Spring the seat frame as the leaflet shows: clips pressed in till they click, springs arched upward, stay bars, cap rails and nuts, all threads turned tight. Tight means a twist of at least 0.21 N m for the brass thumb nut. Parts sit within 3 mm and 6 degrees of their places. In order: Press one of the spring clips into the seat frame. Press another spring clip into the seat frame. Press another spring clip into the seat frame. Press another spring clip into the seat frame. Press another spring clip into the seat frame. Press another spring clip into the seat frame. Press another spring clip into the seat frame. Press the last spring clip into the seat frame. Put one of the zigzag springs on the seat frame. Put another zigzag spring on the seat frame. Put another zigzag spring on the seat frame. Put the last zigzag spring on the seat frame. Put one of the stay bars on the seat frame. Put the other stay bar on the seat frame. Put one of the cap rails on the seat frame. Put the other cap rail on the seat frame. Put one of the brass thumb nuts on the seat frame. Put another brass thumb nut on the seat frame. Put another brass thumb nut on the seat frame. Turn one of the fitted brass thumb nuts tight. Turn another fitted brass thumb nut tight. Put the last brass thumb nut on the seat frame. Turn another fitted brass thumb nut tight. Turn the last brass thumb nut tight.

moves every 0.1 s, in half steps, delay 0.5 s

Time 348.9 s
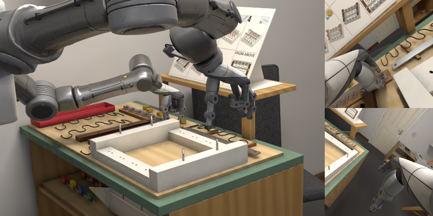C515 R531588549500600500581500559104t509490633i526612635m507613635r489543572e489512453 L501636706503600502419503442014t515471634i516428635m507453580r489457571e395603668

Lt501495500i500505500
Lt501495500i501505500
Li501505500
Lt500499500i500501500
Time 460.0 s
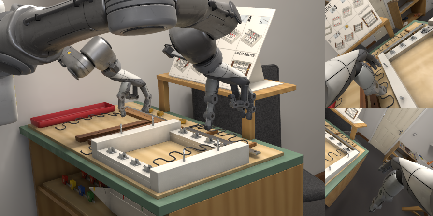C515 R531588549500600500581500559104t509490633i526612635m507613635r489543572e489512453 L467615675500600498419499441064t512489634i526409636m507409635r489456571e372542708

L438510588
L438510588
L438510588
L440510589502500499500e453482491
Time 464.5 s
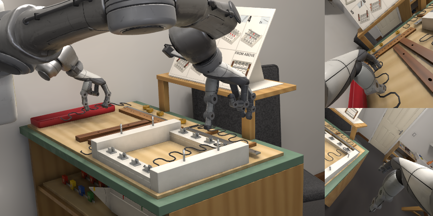C515 R531588549500600500581500559104t509490633i526612635m507613635r489543572e489512453 L434623724500600500419500441054t513484634i525415636m507415635r489455563e335533708

L559486409t500490499
L559482409t500490499
L557484408t500490499
L556484410t500490499e593520487
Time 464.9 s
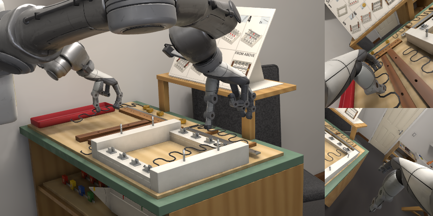C515 R531588549500600500581500559104t509490633i526612635m507613635r489543572e489511453 L447620705500600500419500441054t513485634i525415636m507415635r489454561e347537710

L556484410t500490499e599518480
L556484410t500490499e601516474
L559484409t500490499e600514470
L558486410t500490499e600512464
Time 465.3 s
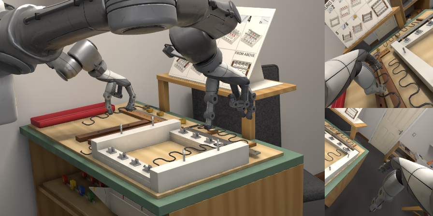C515 R531588549500600500581500559104t509490633i526612635m507613635r489543572e489512453 L460617685500600500419500441054t513485634i525415636m506415635r489454560e364542709

L556486410t499490499e597508459
L556486410t499490499
L556490410t499490499
L556496410t499490499e590514440
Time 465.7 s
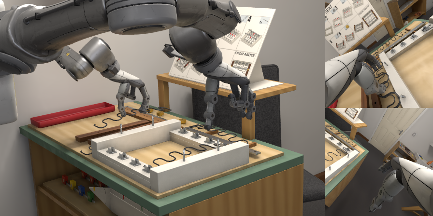C515 R531588549500600500581500559104t509490633i526612635m507613635r489543572e489512453 L472615666500600500419500441054t513485634i525415636m506415635r489454560e384545705

L556506412t499490499e585516435
L550522418t499490499e572524435
L542536431t499490499e556532441
L527546456501502498500t499490499
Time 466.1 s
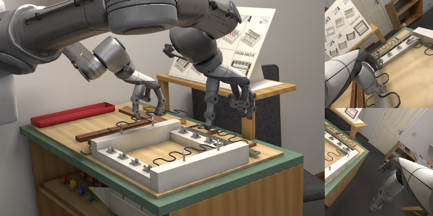C515 R531588549500600500581500559104t509490633i526612635m507613635r489543572e489512453 L485612647500600500419500442054t513485634i525415636m506415635r489454560e405548695

L512546479t499490499
L500530494t499490499
Lt499490499i500504500
L496500501t499490499
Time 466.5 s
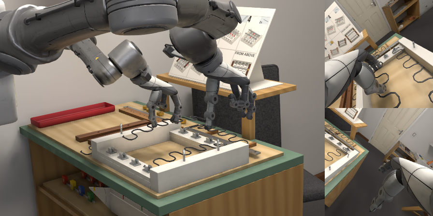C515 R531588548500600500581500559104t509490633i526612635m507613635r489543572e489511453 L497615629499600500419500442054t513485634i525415636m506415635r489454560e420552681

Lt499490499
Lt498490499
Lt498490499
Lt498490499
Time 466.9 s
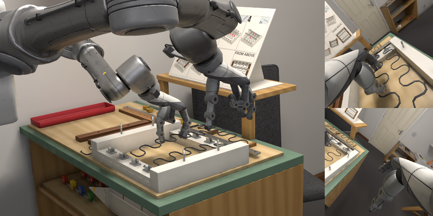C515 R531588549500600500581500559104t509490633i526612635m507613635r489543572e489512453 L500623625500600501418500442054t513485634i525415636m506415635r489454560e422557678

L495496503t498490499
Lt498490499
L498498501t498490499
Lt498490499m501505499
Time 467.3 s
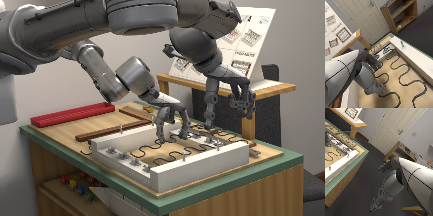C515 R531588549500600500581500559104t509490633i526612635m507613635r489543572e489512453 L500623625500600500418500442054t513485634i525415636m506415635r489454560e422557678

Lt498490499
L498502501496500499500t498490499
L499510502492500498500t498490499
L499518504492498498500t498490499m499505499
L498524501t498490499
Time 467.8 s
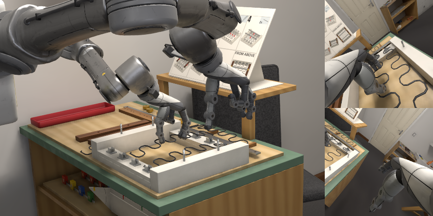C515 R531588549500600500581500559104t509490633i526612635m507613635r489543572e489512453 L500623625500600500418500442054t513485634i525415636m507415635r489454560e422557678

L498522501t498490499
Lt498490499
L498500499t498490499
Lt498490499
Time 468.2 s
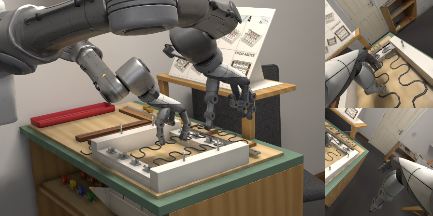C515 R531588549500600500581500559104t509490633i526612635m507613635r489543572e489512453 L500626625501600496419499442054t513485634i526415636m507415635r489454560e420559679

Lt498490499i500504499
Lt499495500i500502500m500503500
Lt500499500i500500501m500501500
Lt500501500i500499500m500499500
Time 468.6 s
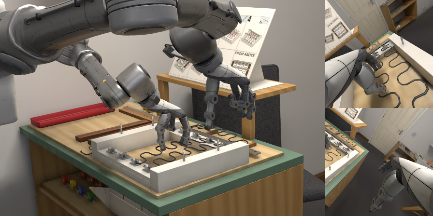C515 R531588549500600500581500559104t509490633i526612635m507613635r489543572e489512453 L500629625501600496419498442054t513485634i526415636m507415635r489454560e420562678

Li500499500
Lt500501500m500499500
Lt500501500i500498500m500499500
Lt499505500i500495500m500495500
Lt499504500r500502505
Lt500502500r500503507
Lr500502508
L498490501r500501506e504488501
L498472501r500500504
L498458501
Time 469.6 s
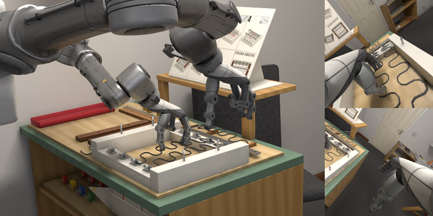C515 R531588549500600500581500559104t509490633i526612635m507613635r489543572e489512453 L500629625501600496419499442062t512489634i526410636m507411636r489454560e420562678

L496456499
L496464499
L496482499
L498494501
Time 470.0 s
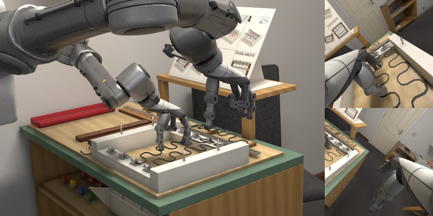C515 R531588549500600500581500559104t509490633i526612635m507613635r489543572e489512453 L500627625501600496419499442065t512490634i526409636m507409636r489456570e420559679

hold
hold
B504500500
B514499499
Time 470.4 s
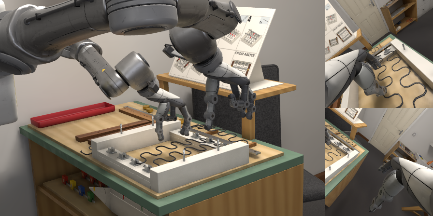C515 R531588549500600500581500559104t509490633i526612635m507613635r489543572e489512453 L500620625501600496419499442065t512490634i526409636m507409636r489456571e420556680

B526498497
B535498497
B535499497
B528499498
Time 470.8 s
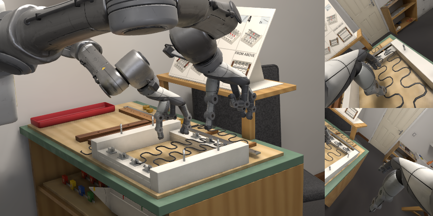C515 R531588549500600500581500559104t509490633i526612635m507613635r489543572e489512453 L500620625501600496419499442065t512490634i526409636m507409636r489456571e421556680

B515499498
hold
hold
hold
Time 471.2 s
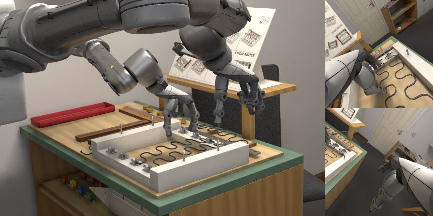C515 R541588554500600500581500558104t509490633i526612635m507613635r489543572e500512460 L510620631501600496418499442065t512490634i526409636m507409636r489456571e432556687

hold
hold
hold
hold
